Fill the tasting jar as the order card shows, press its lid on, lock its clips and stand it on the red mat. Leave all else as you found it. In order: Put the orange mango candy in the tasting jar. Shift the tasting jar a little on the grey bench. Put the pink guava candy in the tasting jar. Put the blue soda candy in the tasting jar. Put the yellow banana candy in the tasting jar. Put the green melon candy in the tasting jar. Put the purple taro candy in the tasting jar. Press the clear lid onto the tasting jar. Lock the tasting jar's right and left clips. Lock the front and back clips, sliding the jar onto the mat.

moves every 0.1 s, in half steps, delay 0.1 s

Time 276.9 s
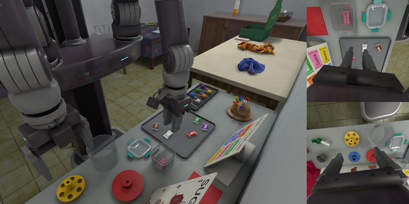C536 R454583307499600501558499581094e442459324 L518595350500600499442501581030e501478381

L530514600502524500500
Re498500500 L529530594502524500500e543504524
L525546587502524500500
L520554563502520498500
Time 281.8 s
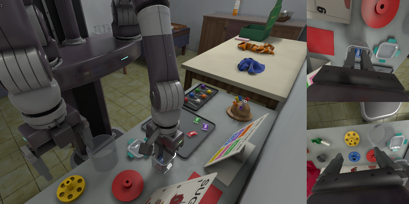C536 R454583307499600501558500581094e442459325 L511608325500600500424500565020e496496368

hold
hold
hold
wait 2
L500478502
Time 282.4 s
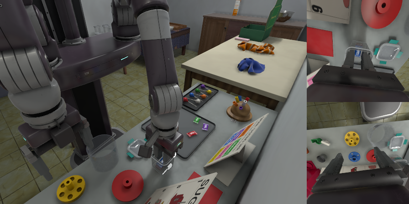C536 R454583307499600501558500581094e442459325 L511609325500600500424500566023e496498367

L499454504
L499430506
L503420514500498500504
L510448541500494502500
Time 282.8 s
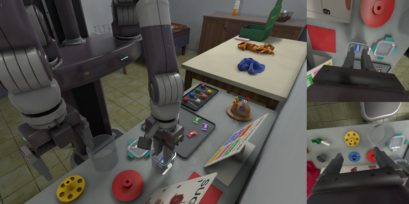C536 R454583307499600501558500581094e442459325 L511600325500600499424501566023e495491369

L516482570500492502500
L522504593502492500500
L525510605502492500500
L523512610500492500500
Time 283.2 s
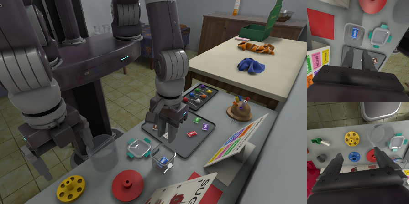C536 R454583307499600501558500581094e442459325 L514594338500600499421500562027e498480377

L524514613502492500500
L525514609502492500500
L525512609502492500500
L526512611502492500500
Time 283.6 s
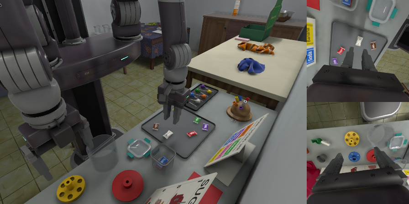C536 R454583307499600501558499581094e442459325 L519597361500600499418500557027e504476386

L526514611502492500500
L526516611502490500500
L524522603502490498500
L517536578502492498500
